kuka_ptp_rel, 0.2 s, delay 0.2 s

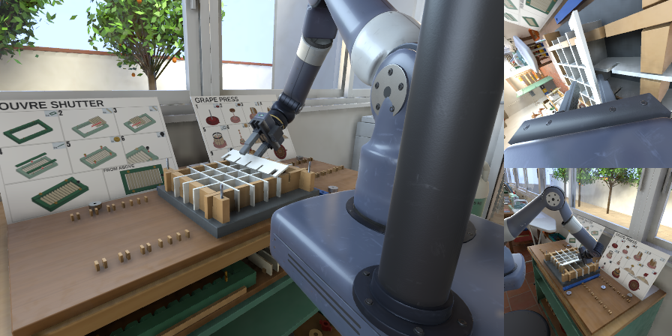R joints 13 60 74 42 80 -51, 518 46 117, -22 73 -64, 18 -62 -77, 36. Torso joints 513. Base. Camera -182 360 317, 87 -40 -29, -42 -91 2

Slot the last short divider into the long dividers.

PTP_REL {A1 0.08, A2 -0.02, A3 -0.03, A4 -0.09, A5 0.09, A6 0.08}
GRIP(0.0)
